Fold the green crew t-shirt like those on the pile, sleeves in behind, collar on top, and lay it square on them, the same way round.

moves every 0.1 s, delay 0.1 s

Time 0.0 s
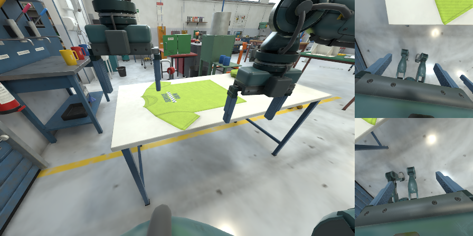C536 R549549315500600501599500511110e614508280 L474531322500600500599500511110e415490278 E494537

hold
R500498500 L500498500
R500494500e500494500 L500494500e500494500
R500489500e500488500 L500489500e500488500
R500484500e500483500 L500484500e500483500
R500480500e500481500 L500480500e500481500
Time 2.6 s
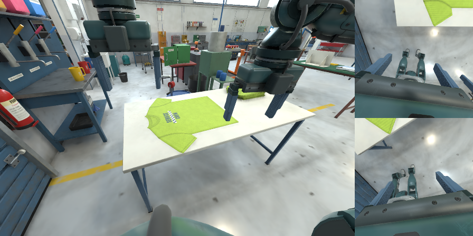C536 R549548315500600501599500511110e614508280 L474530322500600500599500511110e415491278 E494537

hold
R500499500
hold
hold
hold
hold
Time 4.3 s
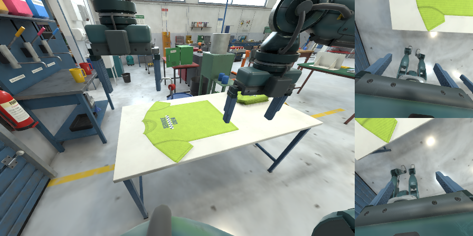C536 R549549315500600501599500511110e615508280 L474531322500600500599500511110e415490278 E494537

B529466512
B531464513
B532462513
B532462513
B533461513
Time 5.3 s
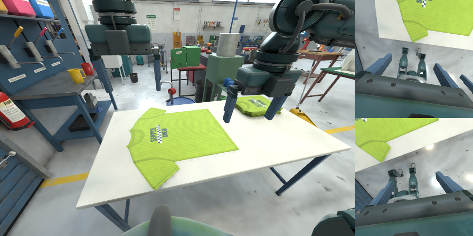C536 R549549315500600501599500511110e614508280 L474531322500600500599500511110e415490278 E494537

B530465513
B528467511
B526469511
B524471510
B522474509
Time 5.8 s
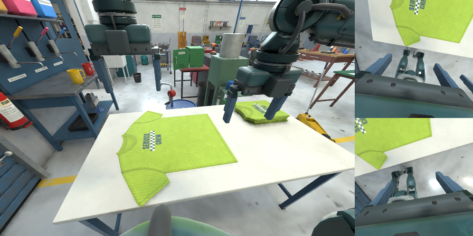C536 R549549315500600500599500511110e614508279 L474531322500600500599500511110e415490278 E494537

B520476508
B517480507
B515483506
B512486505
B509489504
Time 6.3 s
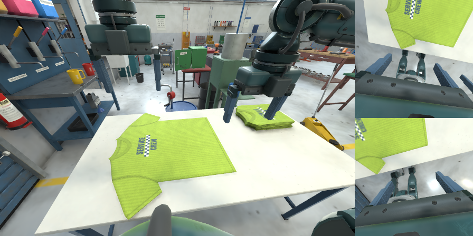C536 R549549315500600501599500511110e614508280 L474531322500600500599500511110e415490278 E494537

B505493502
hold
hold
hold
hold
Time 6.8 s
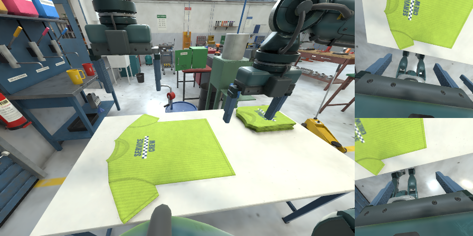C536 R549549315500600501599500511110e614508280 L474531322500600500599500511110e415490278 E494537

hold
hold
hold
hold
E507512
E517532
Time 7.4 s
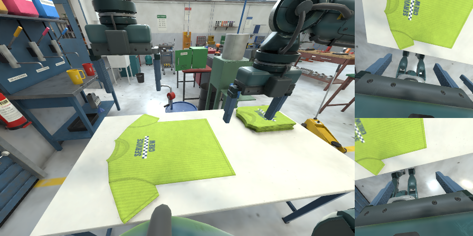C536 R549549315500600501599500510110e614508280 L474531322500600500599500511110e415490278 E494537

E526547
E524545
hold
hold
hold
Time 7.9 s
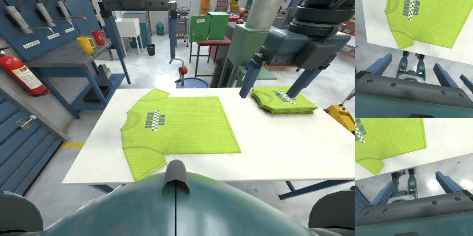C547 R558545311500600501600500500110e619504269 L483528326500600500600500501110e421487289 E500548

hold
hold
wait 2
R503513505500506500497 L492515503500506500497
R507526511500512500494 L485531506500513500494
R508532514500515500500 L481539509500515500500
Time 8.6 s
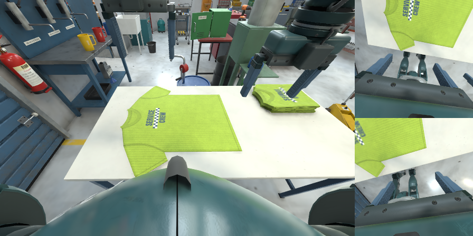C548 R559549312500600501600500494104e619504270 L482532327500600500600500494104e419488290 E500548

R508532513500515500500 L481537509500515500500e481518505
R508531512500515500500 L481537508500515500500e482518504
R508531512500515500495 L481537507500515500495e482520504
R508531513500515500500 L481537508500515500500e483520504
R508531513500515500497 L481536509500515500497
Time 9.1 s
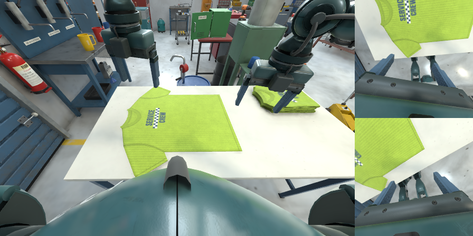C548 R563565319500600500594500466099e621511272 L472552332500600500594500466099e409498293 E500548

R508531513500515500500 L481536508500515500500
R509531513500515500497e499507506 L482537508500515500497
R508531513501515500500e498506506 L482537508500515500500
R508531513501515500497 L481537508500515500497
R508531513500515500500 L481537508500515500500
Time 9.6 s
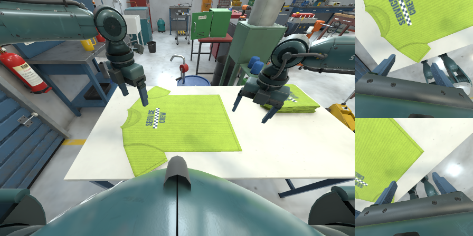C548 R568582327500600500581500441090e621515275 L462572336500600500581500441090e401510294 E500548

R508531513500515500497 L481537508500515500497e491517500
R508530513500515500500 L482536508500514500500e491516499
R509530513500515500497e498514509 L482536508501515500497e492517500
R508531513501514499500e499520509 L481537508501515500500e493518500
R508531513501514500497e498521509 L481537508500515500497e494518500
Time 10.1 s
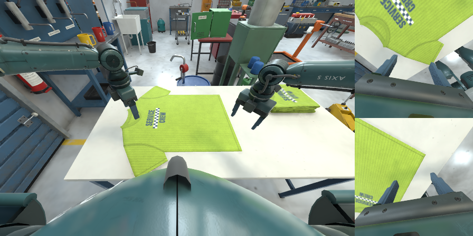C548 R572599334500600500561500421084e620521280 L452592341500600500561500421084e396520295 E500548

R508531513500515500500 L482537508500515500500e495518500
R508531514500515500500 L481537508500515500500
R508531513500515500500 L482536508500515500500
R508530513501515500495 L481536508501515500495
R509531513501515500500 L481537508501515500500
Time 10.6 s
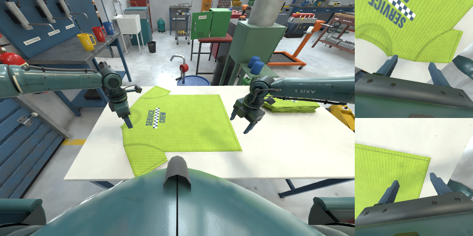C548 R577616341500600500537500407077e618530285 L442611345500600500537500407077e393530295 E500548

R508531513500515500497 L481537508500515500497e501515502
R508531513500515500500 L482537508500515500500
R508531514500515500497 L482537509501515500497
R508531513500515500500 L482537508501515500500
R507529512501514500500 L483534507500514500500
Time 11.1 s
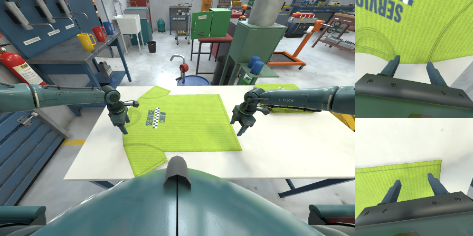C548 R581632348500600500510500400070e613538291 L432631349500600500510500401070e394539296 E500548

R505518508501508499500 L489521505500509500500
hold
R500500500500500500500
hold
L500500500
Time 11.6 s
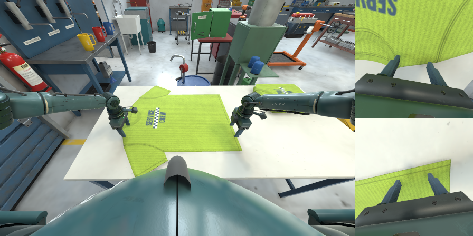C548 R583639351500600500500500400070e610543294 L428639351500600500499500400070e395545297 E500548

L500501500
R500503500 L500504500
R500507500 L500507500
R500510500 L500509500
R500510500e496503503 L501510500
R500510500e495503504 L501510500
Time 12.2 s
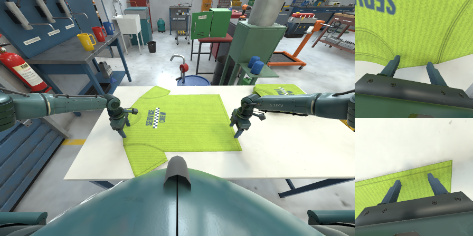C548 R583641351500600500500500400070e609545294 L428641351500600500500500400070e395547297 E500548

R500509500 L500509500
R500506500 L500506500
hold
L500500500
hold
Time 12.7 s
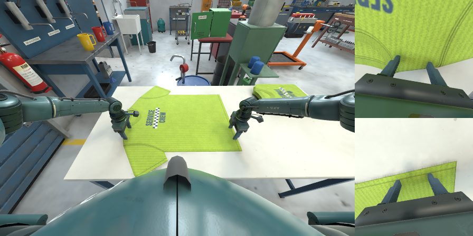C548 R583645351500600500500500400070e608546295 L428645351500600500500500400070e397549297 E500548

hold
R500503500 L500503500
R500505500 L500505500
R500507500 L500506500
R500507500 L500506501
R500507500 L500507500
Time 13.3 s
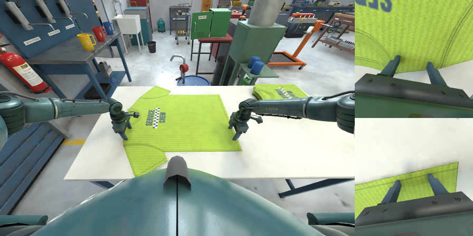C548 R583647351500600500500500400070e607548295 L428647351500600500500500400070e397550298 E500548

R500508499 L500507500
L500507500
hold
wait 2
R500505499 L500504500
R500503499499500500493 L500502500500500500493
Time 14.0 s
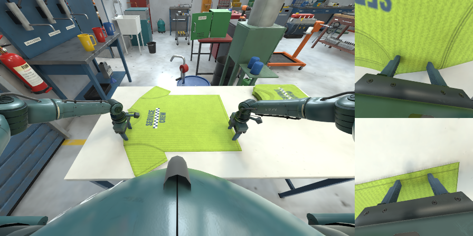C547 R583647352500600501500501400070e607548296 L428648352500600500500500400070e398551299 E500548

R500502499
R500502499500500500500
hold
hold
R500503499499500500493 L500502499500500500493
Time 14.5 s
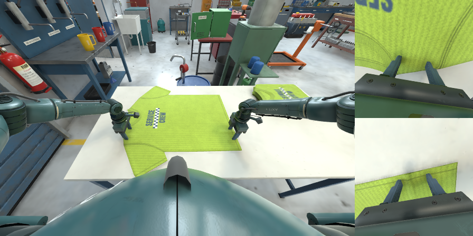C548 R583647351500600501500501400063e607548296 L428648351500600500500500400063e397551298 E500548

hold
hold
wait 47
R500502499500500500493 L499502499499500501493
hold
L500502500500500500493
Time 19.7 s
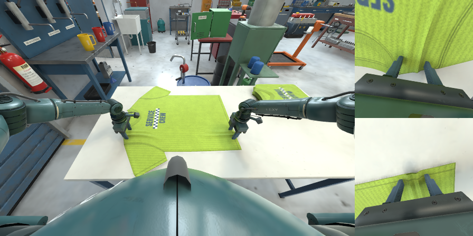C548 R583647351500600501500501400050e607548296 L428648351500600500500500400051e397551298 E500548

L500502500
Le501498501
hold
hold
hold
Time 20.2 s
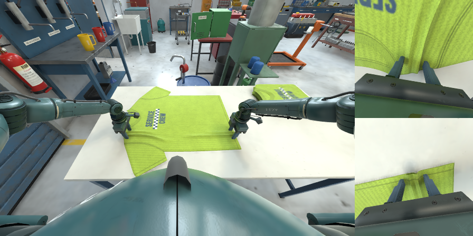C548 R583647351500600501500501400050e607548296 L428648351500600500500500400049e398550298 E500548

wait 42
R500503500499500500492 L500502499500500500493
hold
R500502500500500500500
hold
hold
hold
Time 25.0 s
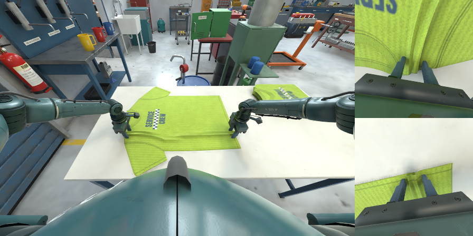C548 R583647351500600501500501400042e607548296 L428648351500600501499501400042e398550298 E500548

R501503499500500500493 L500502500499500500493
hold
hold
hold
R500502499499500500493 L500502499500500500493
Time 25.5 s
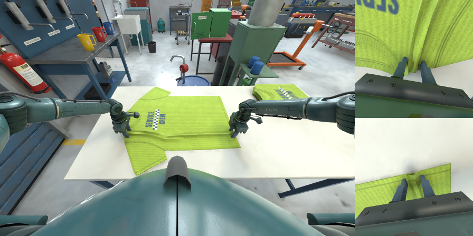C548 R583647351500600501500501400035e608548295 L428648351500600500499500400035e398550298 E500548

hold
hold
hold
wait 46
R500503500500500500493 L499502499500500501493
hold
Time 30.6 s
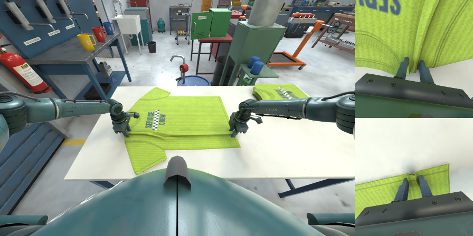C548 R583647351500600500499500400028e607548296 L428648351500600500499500400028e398550298 E500548

L500502500
L500502500499500500497
hold
hold
hold
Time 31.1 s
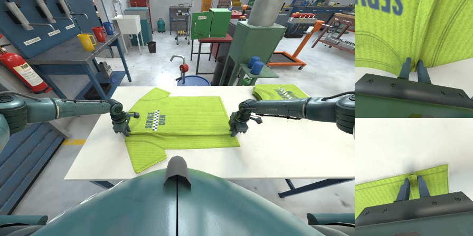C548 R583647351500600501499501400021e607548296 L428648351500600500499500400019e398550298 E500548

R501502499499500500493 L500502499500500500495
hold
R500503499
hold
R500503499500500500494 L500502500500500500495
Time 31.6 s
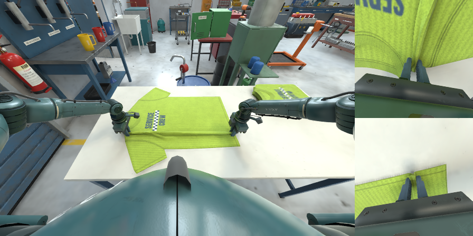C548 R583647351500600500499500400015e607548296 L428648351500600500499500400014e398550298 E500548

hold
L500502499499500500497
hold
L500502499500499500503
hold
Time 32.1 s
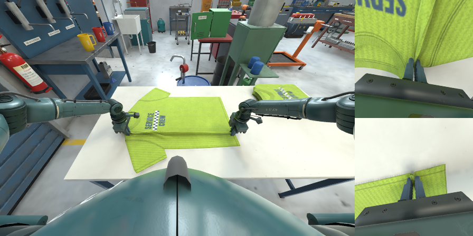C548 R583647351499600501499501400008e607548296 L428648351500600500499500400005e398550298 E500548

L500502500499500500495
hold
hold
hold
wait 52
R500496499 L499495499
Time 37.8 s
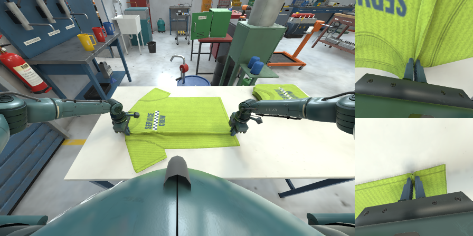C548 R583647351499600501499501400008e607548296 L428648351500600500500500400005e398550298 E500548

R500489499 L499488499
R501483500500500500495 L500482499
R501480500 L500480500
R500478500 L500478500501500500500
R500476500501500500500 L500476500e494484497
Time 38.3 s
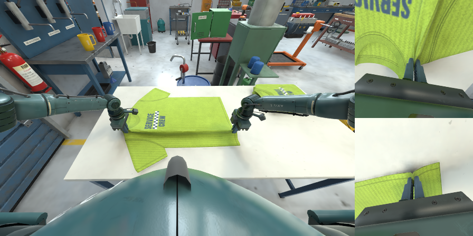C548 R583640351500600500500500400005e610544294 L428640351500600500500500400005e395547297 E500548

R500474500502500500500 L499473499501500500500
R500472499502500500500 L499471499501500501500
R500470499e507481492 L499470499502500500500
R501468499501500499500 L500468499502500500500
R501466499502500499500 L499466498
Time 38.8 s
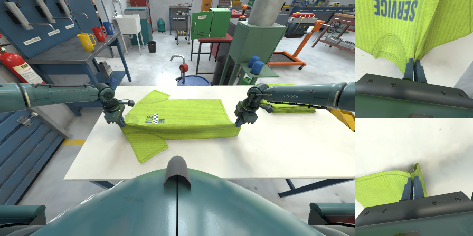C548 R583625350500600503500503400005e614536290 L428625350500600503500503400005e391538293 E500548

R501464498502500500500 L499464498501500500500
R501463498 L500463498502500500500e493483491
R500461498501500500500 L500461498e494482491
R500458499502500500500 L499458498501500500500e494482490
R501456498 L498456498501500500500
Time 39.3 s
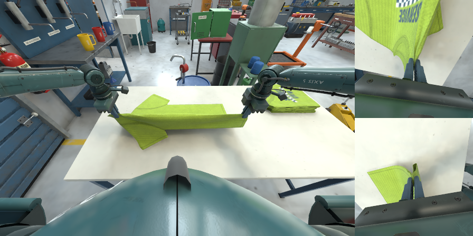C548 R583605349500600506500506400005e618528284 L428605349500600506500506400005e387530288 E500548

R501453498502500500500 L499453497502500500500
R501455498 L499455498
R501473498 L499473498
R501491500 L500491500
R501500501
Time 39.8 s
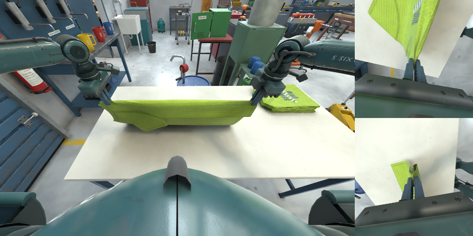C548 R583585348500600509500509400005e621521279 L427585348500600508500508400005e384523284 E500548

L500500501
hold
hold
hold
hold
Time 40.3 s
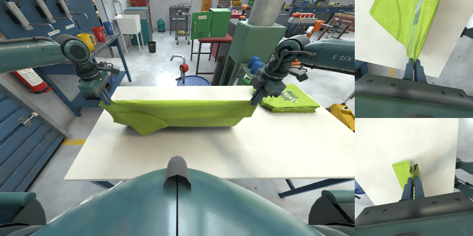C548 R584585348500600508500508400005e621521279 L427585348500600508500508400005e384523284 E500548

hold
hold
R500500500
hold
hold
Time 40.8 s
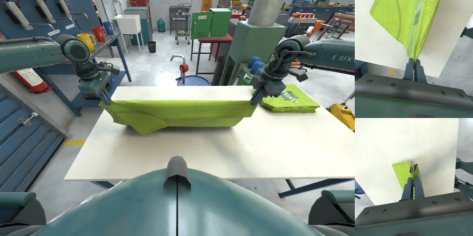C548 R583585348500600508500508400005e621521279 L427585348500600508500508400005e384523284 E500548

hold
hold
hold
hold
hold
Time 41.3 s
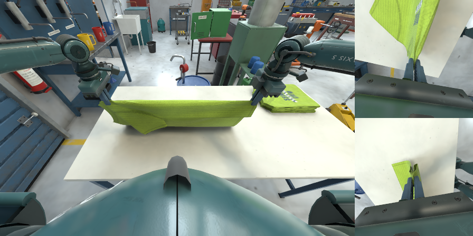C548 R583585348500600508500508400005e621521279 L427585348500600508500508400005e384523284 E500548

hold
hold
hold
hold
hold
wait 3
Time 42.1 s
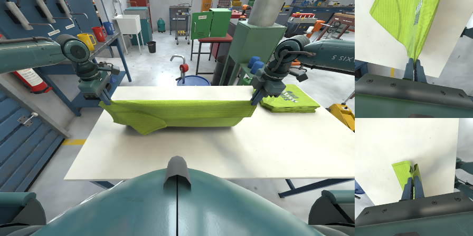C548 R583585348500600508500508400005e621521279 L427585348500600508500508400005e384523284 E500548

hold
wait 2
R500498500 L500498500
R500491498501500500500 L500491498501500501500
R500482497 L500482497
R500477495501500500500 L500477495501500500500e498491494
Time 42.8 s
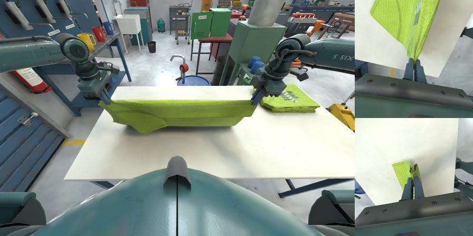C548 R583584348500600509500509400005e621521278 L427584348500600509499509400005e384522283 E500548

R500475494501500500500 L500475494501500500500e497490492
R500472493502500500500 L499472493502500500500e497490491
R501469492e503489490 L499469492e497490491
R501465490502500500500 L500465489501500500500
R500463488 L500463488501500500500
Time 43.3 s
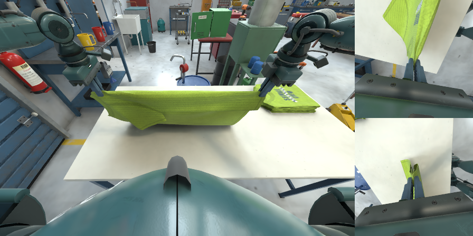C548 R583570345500599512500512401005e622517274 L427570345500599511500511401005e382518279 E500548

R500462486501501499500 L500462486502500500500
R500460486501501499500 L500460486
R500459485502500500500 L500459485501500500500e500486490
R501460485 L500460485501500501500
R501462485502500500500e499487490 L500462485502500501500
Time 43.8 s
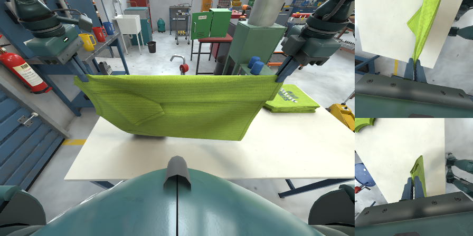C548 R583549337500599514500514401005e624512268 L427549338501599514500514401005e381512274 E500548

R500465487 L500465487
R499469488 L499469488502500500500
R500474490501500500500 L500473490
R501477492 L500477492
R501480493501500500500 L500480493
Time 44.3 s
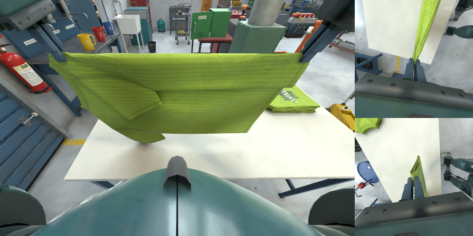C548 R583531330500599517500517401005e623507264 L427531331500599517499517401005e382507270 E500548

R500482494 L500482493
R500483495 L500484494e503491496
R500486495 L500486495
R500489495 L500488496
R500493498 L500493497
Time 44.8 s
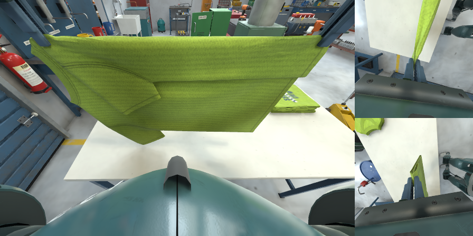C548 R583522327500598517500517402005e622504264 L427522327500599517499517401005e383503269 E500548

hold
R500500500
hold
hold
hold
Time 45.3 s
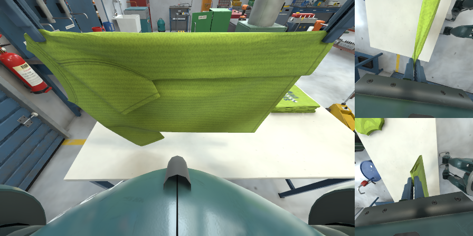C548 R583520326500598517500517402005e622503263 L427520326500599517499517401005e384502269 E500548

hold
hold
hold
hold
hold
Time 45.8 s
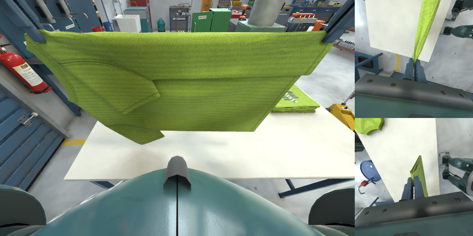C548 R583520326500598517500517402005e622503263 L427520326500599517499517401005e384502269 E500548

hold
hold
hold
hold
hold
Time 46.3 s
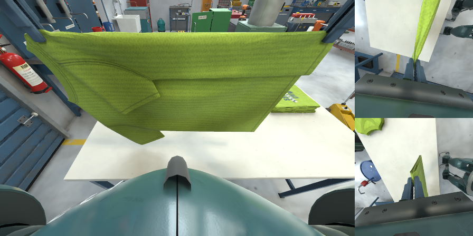C548 R583520326500598517500517402005e622503263 L427520326500599517499517401005e384502269 E500548

hold
R501502504 L500502505
R501506508 L500505509
R500508511 L500508511
R500509512 L499509512
R500509513 L499510513501499500500
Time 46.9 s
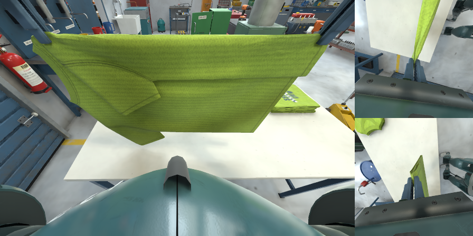C548 R583522329500599517500517401005e621504265 L427522329500599517499517401005e384503270 E500548

R500511513 L500511513
R500513515e497500505 L500512514501500500500
R501514516501500500500e497500505 L500513516
R500515518502500500500 L499516518501500500500
R500518520 L500518520502500500500
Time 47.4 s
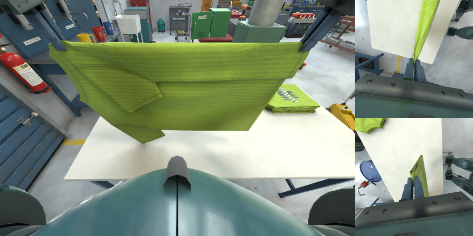C548 R583528336500598517500517402005e620504268 L427528337500598517500517402005e385504274 E500548

R500520521 L500520522
R500521522502500500500 L499521523e504503509
R500523524 L500523524502500500500
R500524524 L500524524
R500525525501500500500 L499526525502500500500
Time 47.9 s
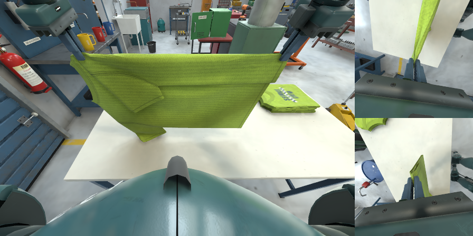C548 R583540348500598520500520402005e618507274 L427539349500598519500519402005e387507279 E500548

R501525526502500499500 L499525526
R501526527 L500525526502500500500
R500527527502500500500 L500526527
R500526526 L500527527e510507514
R500526526502500500500 L500527526502500500500e511506514
